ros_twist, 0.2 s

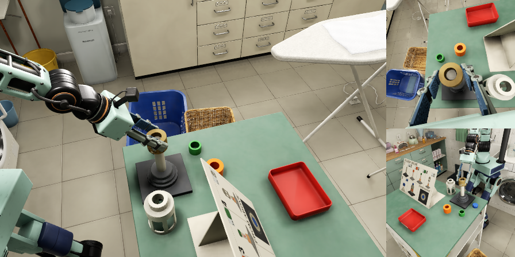R 464 220 1048, 54 28 -79, 44 -90 -1, 53. Camera 588 -320 1652, -3 69 -73, 100 2 -2

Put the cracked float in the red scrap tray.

twist: {linear: {x: 0.010, y: -0.004, z: 0.176}, angular: {x: 0.00, y: 0.01, z: -0.04}}
gripper: {position: 0.042}
